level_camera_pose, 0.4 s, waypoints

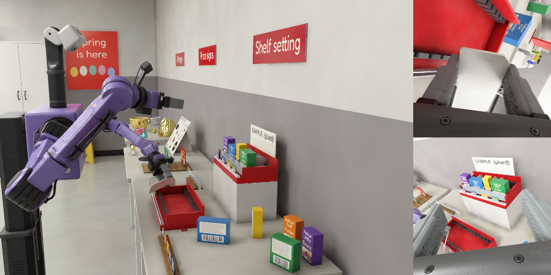R -123 101 1190, 54 17 82, 82 10 -56, 94. L -177 491 1649, 46 54 -70, 31 -84 -45, 54. Base. Camera 628, 0 18 98, 100 0 0
R469525547554517582582510444094 L456623662546554430531416455054 B500500500

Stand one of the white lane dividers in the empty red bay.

L455617660561524424515403481044
